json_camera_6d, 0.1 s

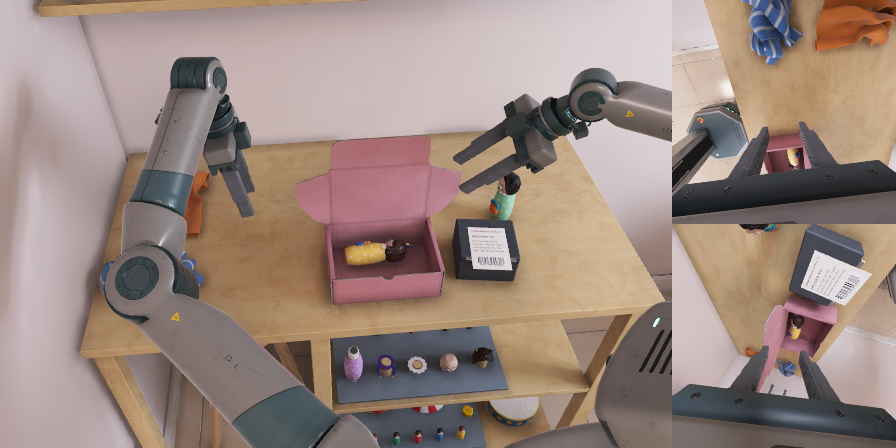R 241 -97 1112, -66 43 62, 6 85 -52, 56. L -167 -48 1112, 18 68 71, -9 -71 70, 55. Base. Camera 1768, -1 -71 -71
{"right": {"position": [0.241, -0.097, 1.112], "rotation": [0.751, 0.301, 0.588, 0.063, 0.854, -0.517], "gripper": 0.056}, "left": {"position": [-0.167, -0.048, 1.112], "rotation": [-0.979, 0.190, 0.071, -0.086, -0.706, 0.703], "gripper": 0.055}, "base": [0.000, 0.000, 0.000]}

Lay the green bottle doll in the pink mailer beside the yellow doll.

{"right": {"position": [0.305, -0.137, 1.124], "rotation": [0.687, 0.391, 0.613, 0.061, 0.809, -0.585], "gripper": 0.056}, "left": {"position": [-0.167, -0.048, 1.112], "rotation": [-0.979, 0.191, 0.070, -0.087, -0.704, 0.705], "gripper": 0.055}, "base": [0.000, 0.000, 0.000]}
